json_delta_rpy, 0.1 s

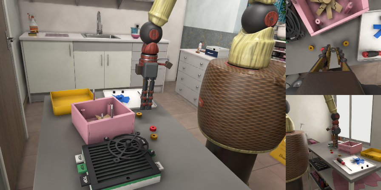R 462 96 93, 0 0 -100, 22 -98 0, 19. Camera 510 848 434, -4 -93 -37, -100 2 7

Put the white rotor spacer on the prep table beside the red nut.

{"arm": {"position": {"x": -0.6, "y": -0.2, "z": -16.6}, "grip": 0.13}}
